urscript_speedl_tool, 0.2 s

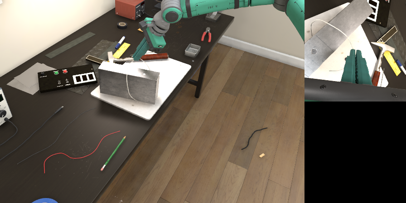R -25 663 1007, -44 88 20, -36 -37 86, 2. Camera 1585, 4 67 74, 100 -6 0

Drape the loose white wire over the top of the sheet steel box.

speedl(in_tool([-0.035, -0.017, 0.073, 0.00, 0.00, 0.00]), a=5)
rq_move(243)
